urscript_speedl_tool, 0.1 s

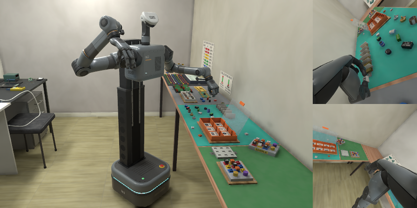R -156 210 1181, 0 100 0, 74 0 -67, 96, tips 17 -13 122, 29 106 123, 6 107 125, -18 107 121. L 481 570 1808, 21 98 4, -37 5 93, 4, tips 17 -30 108, 25 -58 109, 6 -44 66, -13 -42 58. Base. Camera 644, 1 34 94, 100 -2 0

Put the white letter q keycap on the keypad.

speedl(in_tool([0.000, 0.000, 0.000, 0.00, 0.00, 0.00]), a=5) # right
rq_move(0) # right
set_thumb([0.000, 0.000, 0.000]) # right
set_index([0.000, 0.000, 0.000]) # right
set_middle([0.000, 0.000, 0.000]) # right
set_ring([0.000, 0.000, 0.000]) # right
speedl(in_tool([0.146, -0.168, -0.045, -0.03, 0.03, -0.16]), a=5) # left
rq_move(255) # left
set_thumb([0.000, 0.000, 0.000]) # left
set_index([0.000, 0.000, 0.000]) # left
set_middle([0.000, 0.000, 0.000]) # left
set_ring([0.000, 0.000, 0.000]) # left
set_base([0.000, 0.000, 0.00])
